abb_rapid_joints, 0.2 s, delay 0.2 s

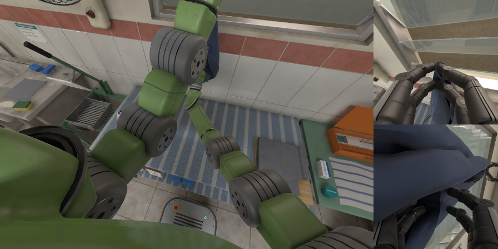R joints -34 49 -1 34 -132 -67 157, 752 124 1277, 76 0 65, -65 1 76, 40, tips 18 -28 147, 18 28 146, -18 27 147, -18 -28 147. L joints -16 81 34 33 -5 -104 129, 774 159 1611, 85 39 -37, 33 -92 -22, 0, tips 18 7 147, 18 -8 148, -18 -4 147, -18 5 147. Torso joints 801. Base. Camera 105 21 1635, 53 15 -83, 27 -96 0
T_ROB_R: MoveAbsJ [-33.9,49.0,-0.5,34.0,-131.6,-67.3,157.1], vmax, fine, tool0;
T_ROB_R: g_MoveTo 39.7;
T_ROB_R: Set_thumb [18.3,-28.1,146.8];
T_ROB_R: Set_index [18.4,27.6,146.2];
T_ROB_R: Set_middle [-18.4,27.2,146.6];
T_ROB_R: Set_ring [-18.4,-27.7,146.5];
T_ROB_L: MoveAbsJ [-16.2,81.1,34.4,32.7,-5.0,-104.3,129.5], vmax, fine, tool0;
T_ROB_L: g_MoveTo 0.0;
T_ROB_L: Set_thumb [18.0,6.7,147.2];
T_ROB_L: Set_index [18.4,-7.6,148.4];
T_ROB_L: Set_middle [-18.4,-4.3,147.4];
T_ROB_L: Set_ring [-18.4,4.7,147.3];
Set_torso [800.8];
Set_base [0.0,0.0,0.0];

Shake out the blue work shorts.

T_ROB_R: MoveAbsJ [-34.4,44.5,3.5,39.4,-130.9,-62.5,151.9], vmax, fine, tool0;
T_ROB_R: g_MoveTo 40.1;
T_ROB_R: Set_thumb [18.3,-28.3,146.8];
T_ROB_R: Set_index [18.4,27.9,146.3];
T_ROB_R: Set_middle [-18.4,27.5,146.7];
T_ROB_R: Set_ring [-18.4,-27.2,146.4];
T_ROB_L: MoveAbsJ [-16.2,81.0,34.4,32.7,-5.0,-104.3,129.5], vmax, fine, tool0;
T_ROB_L: Set_thumb [18.4,-26.7,125.2];
T_ROB_L: Set_index [18.4,38.7,112.4];
T_ROB_L: Set_middle [-18.4,38.9,112.9];
T_ROB_L: Set_ring [-18.4,-38.4,112.8];
Set_base [0.2,0.1,0.0];
